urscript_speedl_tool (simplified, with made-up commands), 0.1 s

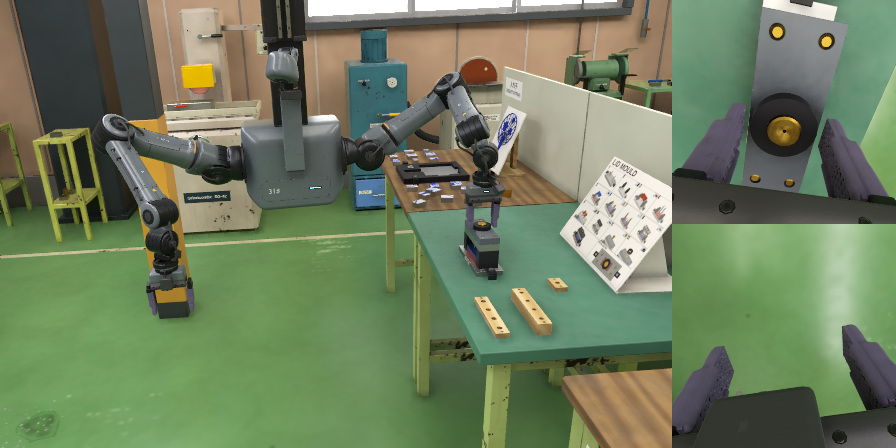R -505 792 1433, 0 100 0, -99 0 -14, 94. L 410 626 1577, 0 100 0, -100 0 -6, 62. Base. Camera 1574, -2 36 93, 100 4 0

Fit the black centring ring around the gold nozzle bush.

right: speedl(in_tool([0.000, 0.000, 0.000, 0.00, 0.00, 0.00]), a=5)
right: rq_move(0)
left: speedl(in_tool([0.000, 0.073, -0.092, 0.00, 0.00, 0.00]), a=5)
left: rq_move(86)
set_base([0.000, 0.000, 0.00])
